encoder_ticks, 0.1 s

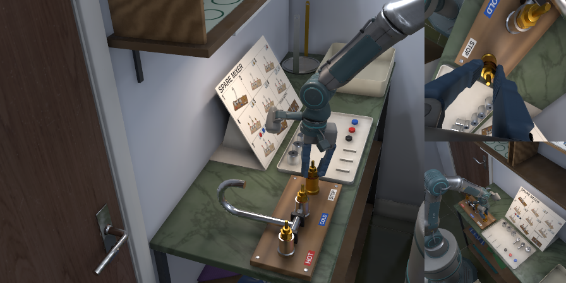R joints -28 16 124 4 36 66, 413 214 87, 4 6 -100, 65 76 8, 25. Torso joints 142. Base. Camera -363 1015 924, 70 -45 -55, -58 -81 -8
1730,2229,3460,2090,2460,2796,25,142,0,0,2048

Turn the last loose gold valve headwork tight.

1722,2230,3458,2034,2459,3192,0,142,0,0,2048
